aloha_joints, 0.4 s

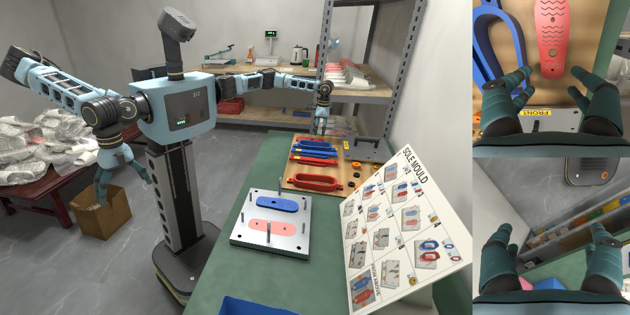R joints 25 132 -21 135 -56 71 112, 302 -359 198, 0 0 -100, 0 100 0, 112, tips 19 -66 131, 19 66 131, -19 66 131, -19 -66 131. L joints 98 96 -104 77 -89 85 98, 350 633 76, 0 -2 -100, -45 89 -1, 56, tips 19 36 131, 19 -36 131, -19 -36 131, -19 36 131. Torso joints 683. Base. Camera 953 -526 603, -65 59 -48, 69 72 -3
[1.718, 1.667, -1.808, 1.338, -1.548, 1.487, 1.711, 0.50, 0.019, 0.036, 0.131, 0.019, -0.036, 0.131, -0.019, -0.036, 0.131, -0.019, 0.036, 0.131, 0.431, 2.302, -0.373, 2.351, -0.973, 1.239, 1.952, 1.00, 0.019, -0.066, 0.131, 0.019, 0.066, 0.131, -0.019, 0.066, 0.131, -0.019, -0.066, 0.131, 0.683, 0.000, 0.000, 0.000]

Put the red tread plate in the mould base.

[1.676, 1.656, -1.845, 1.320, -1.535, 1.407, 1.724, 0.51, 0.019, 0.037, 0.131, 0.019, -0.037, 0.131, -0.019, -0.036, 0.131, -0.019, 0.037, 0.131, 0.430, 2.303, -0.373, 2.351, -0.973, 1.239, 1.952, 1.00, 0.019, -0.066, 0.131, 0.019, 0.066, 0.131, -0.019, 0.066, 0.131, -0.019, -0.066, 0.131, 0.683, 0.000, 0.000, 0.000]
